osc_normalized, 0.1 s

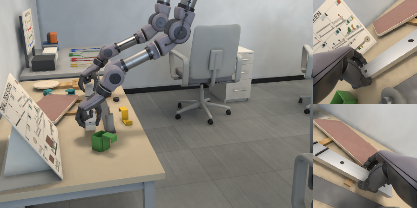R 512 -209 807, 1 15 -99, 100 -5 1, 35, tips 15 22 124, 23 71 125, 5 72 125, -11 40 59, -27 38 54. L 532 263 807, 0 0 -100, -100 4 0, 35, tips 15 -21 124, 23 -71 126, 5 -71 126, -11 -40 59, -27 -38 54. Base. Camera 563 1538 1336, -22 -91 -34, -97 24 -1

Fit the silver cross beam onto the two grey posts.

[0.004, -0.004, 0.106, 0.000, 0.000, 0.000, 0.59, 0.000, 0.000, 0.000, 0.000, 0.000, 0.000, 0.000, 0.000, 0.000, 0.000, 0.000, 0.000, 0.000, 0.000, 0.000, 0.002, 0.001, 0.116, 0.000, 0.000, 0.000, 0.58, 0.000, 0.000, 0.000, 0.000, 0.000, 0.000, 0.000, 0.000, 0.000, 0.000, 0.000, 0.000, 0.000, 0.000, 0.000, 0.000, 0.000, 0.000]
